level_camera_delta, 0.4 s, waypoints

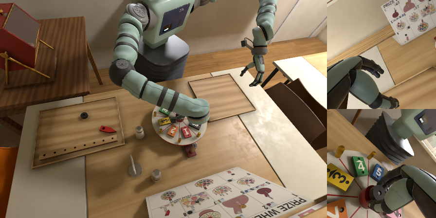R 120 607 377, 0 100 0, -11 0 99, 31, tips 13 18 105, 18 62 105, 4 62 105. L 435 514 528, -27 96 -13, -40 1 92, 57, tips 13 -4 104, 18 -74 105, 4 -74 105. Base. Camera 706, 5 83 55, 100 -7 0

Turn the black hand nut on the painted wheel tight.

R500500500500500500478t501519495i500488497m500491497 L500500500500500500501t500500500i500500500m500500500 B500500500
